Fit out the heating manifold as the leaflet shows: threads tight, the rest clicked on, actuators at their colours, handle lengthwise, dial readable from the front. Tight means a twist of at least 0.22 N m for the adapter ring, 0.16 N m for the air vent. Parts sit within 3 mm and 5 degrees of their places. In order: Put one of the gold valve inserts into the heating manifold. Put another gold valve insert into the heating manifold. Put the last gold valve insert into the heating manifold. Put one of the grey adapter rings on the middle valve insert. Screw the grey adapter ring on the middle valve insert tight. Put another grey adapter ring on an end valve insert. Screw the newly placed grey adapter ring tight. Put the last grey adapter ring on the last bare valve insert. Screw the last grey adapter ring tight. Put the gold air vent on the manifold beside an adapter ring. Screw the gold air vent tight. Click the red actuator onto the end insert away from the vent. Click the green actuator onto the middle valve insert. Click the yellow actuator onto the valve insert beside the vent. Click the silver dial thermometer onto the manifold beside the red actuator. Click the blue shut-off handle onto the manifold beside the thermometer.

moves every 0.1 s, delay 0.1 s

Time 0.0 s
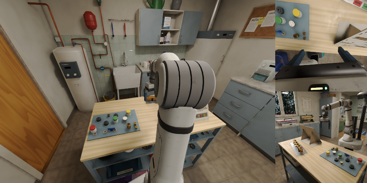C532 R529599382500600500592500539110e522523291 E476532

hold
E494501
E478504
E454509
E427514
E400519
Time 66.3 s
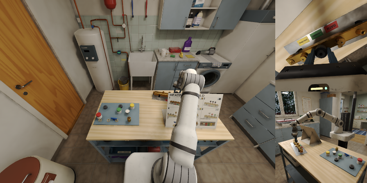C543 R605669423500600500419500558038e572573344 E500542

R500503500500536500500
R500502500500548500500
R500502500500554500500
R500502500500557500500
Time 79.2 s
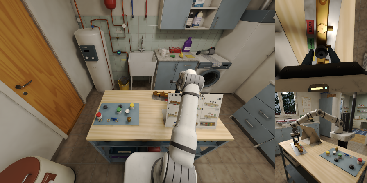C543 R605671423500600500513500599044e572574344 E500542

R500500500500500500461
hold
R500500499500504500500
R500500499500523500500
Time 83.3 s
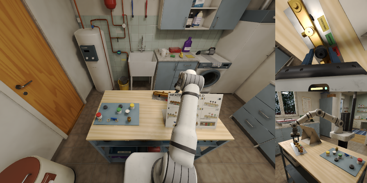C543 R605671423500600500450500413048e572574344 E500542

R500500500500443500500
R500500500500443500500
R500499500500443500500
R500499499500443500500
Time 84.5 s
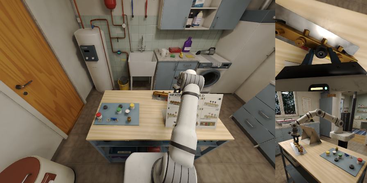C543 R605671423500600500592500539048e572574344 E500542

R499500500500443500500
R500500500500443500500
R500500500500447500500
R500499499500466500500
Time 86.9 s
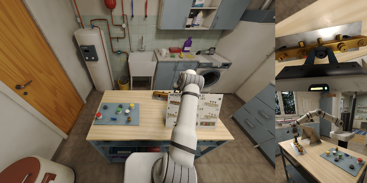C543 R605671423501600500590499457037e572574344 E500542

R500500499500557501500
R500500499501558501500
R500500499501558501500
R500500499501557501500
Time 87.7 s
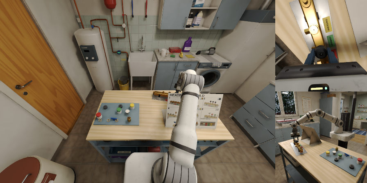C543 R605671423500600500449500414037e572574344 E500542

R500500500500557500500
R500500500500557500500
R500500500500553500500
R500500500500535500500
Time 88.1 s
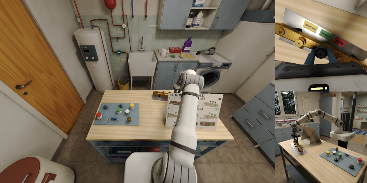C543 R605671423500600500402500479037e572574345 E500542

hold
hold
hold
R500500500501503500512
hold
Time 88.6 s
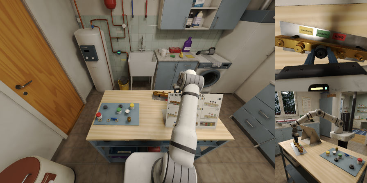C543 R605671423500600500400500498037e572574345 E500542

R500500500500502500500
hold
hold
hold
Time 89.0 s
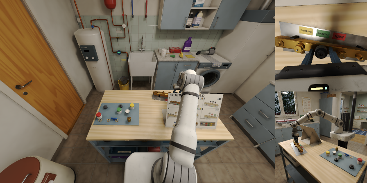C543 R605671423500600500400500499049e572574344 E500542

R500495499
R500488500
R495478499500497500500
R487468497500491500500
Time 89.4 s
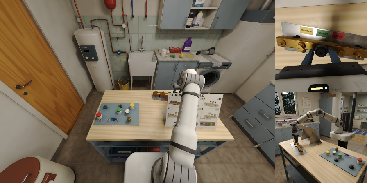C543 R605668423500600500400500500049e572573344 E500542

R474469495500480500506
R458483492500467500500
R447497491500458500500
R443502490500455500500
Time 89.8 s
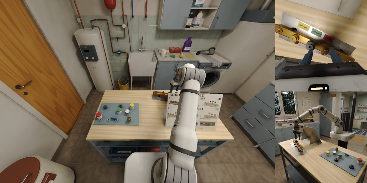C543 R591659421500600500407500464055e566563340 E500542

R443503490500455500500
R443504490499455500500
R443504490499455500500
R444504490500456500500
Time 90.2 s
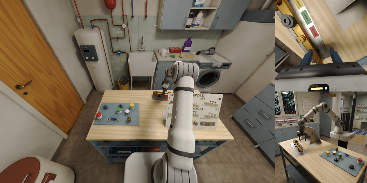C543 R567660417500600500449500414055e554555338 E500542

R444504490500456500500
R443503491500455500500
R443504491500455500500
R444503490499456501500
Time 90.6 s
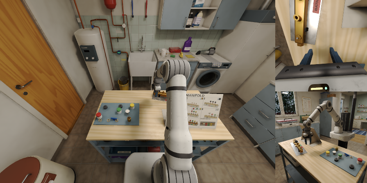C543 R543662414501600501512501401055e542551336 E500542

R444503490499456501500
R443504490500455500500
R443504490500455500500
R443504490500455500500
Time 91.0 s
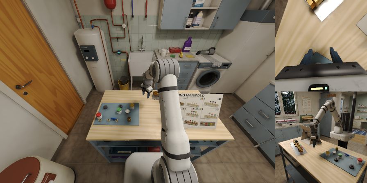C543 R519663410501600500570500429055e530550335 E500542

R444504490500456500500
R444504490500456500500
R443503491500455501500
R443503491499455501500
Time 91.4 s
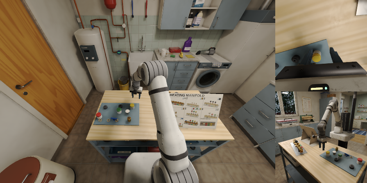C543 R495665406501600501599499486055e518551333 E500542

R444504490500455500500
R444504490500455500500
R443503490500456500500
R443504490500456500500
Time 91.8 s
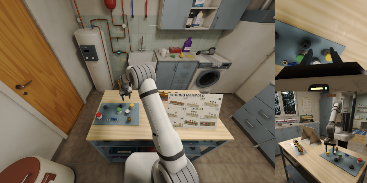C543 R471667402500600500587500550055e506554332 E500542

R443504490500455500500
R444504490500455500500
R444503491500455501500
R443503491500456501500
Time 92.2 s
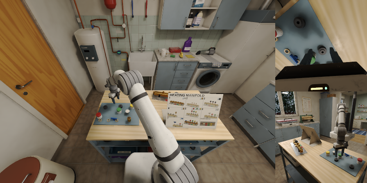C543 R447668398501600500538500592055e493561331 E500542

R445504491500457500500
R449506491500459500500
R460508493500468501500
R475510495500480501500
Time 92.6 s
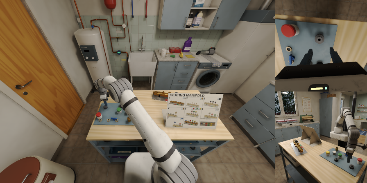C543 R425671395501600500478500598055e481572330 E500542

R488508498500490500500
R496504499
hold
hold
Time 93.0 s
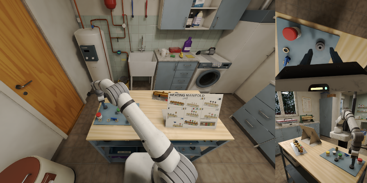C543 R420673394501600500465500594055e477578330 E500542

hold
hold
R502506499
R503513498
R503523498
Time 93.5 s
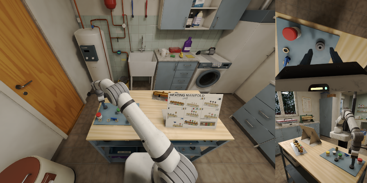C543 R420674394500600500466500594055e477577330 E500542

R501528499
R501525499
R500516500
R500508500
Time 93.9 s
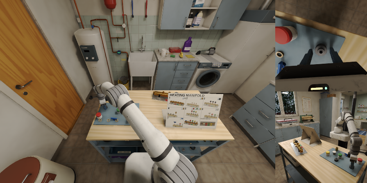C543 R421684393501600500466500594055e476582331 E500542

hold
hold
R501499500500500501460
R501499500500500501460
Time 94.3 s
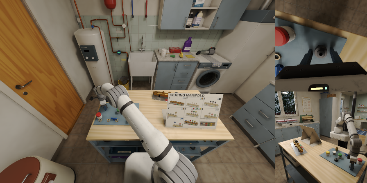C543 R421687393500600500466500594055e475583332 E500542

R500499500500500500460
R500500499500500499460
R500500499500500500460
R500500500500500500462
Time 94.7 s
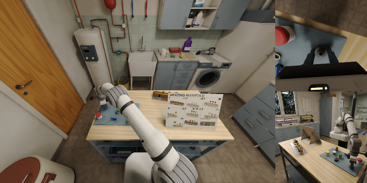C543 R421686393500600500466500594038e475583332 E500542

hold
hold
hold
hold
R501493500
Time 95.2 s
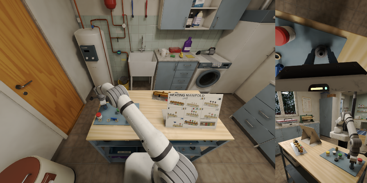C543 R421686393500600500466500594037e475583332 E500542

R505486502
R521483507500498500500
R538486511500495500500
R549488515500494500500
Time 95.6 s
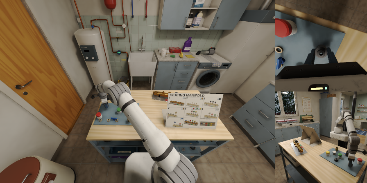C543 R427681395500600500464500593037e478579332 E500542

R553489517500494500500
R555491518500493500500
R556492518500493500500
R556493517500493499500
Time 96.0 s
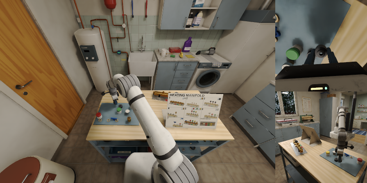C543 R449677402499600500455500589037e490569335 E500542

R555492517500493499500
R555493516500493499500
R555493516500494500500
R556492515500494500500
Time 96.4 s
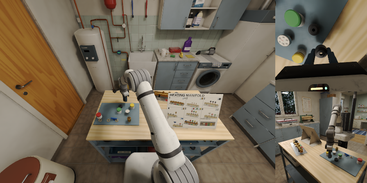C543 R473674409500600500446500584037e502563338 E500542

R556492514500493500500
R556492514500493499500
R556493513500493499500
R556493512500493499500
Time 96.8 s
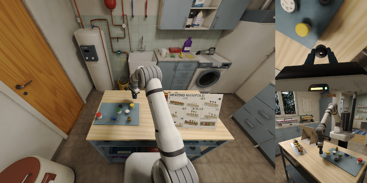C543 R496671415500600500438500578037e515560340 E500542

R557493511500494500500
R557492511501494500500
R557492511501493500500
R557492510500493499500
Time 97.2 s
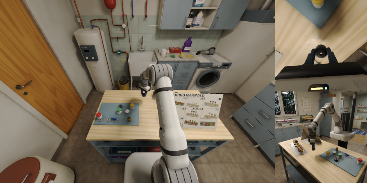C543 R520668419500600500431500572037e527558341 E500542

R557492509500493499500
R557493507500493500500
R557492507500494500500
R557492507500494500500
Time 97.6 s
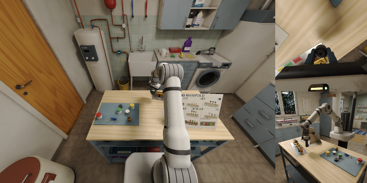C543 R545665423499600500424500564037e540558342 E500542

R557493507500493499500
R558494506500493499500
R557493506500493500500
R554495505500494500500
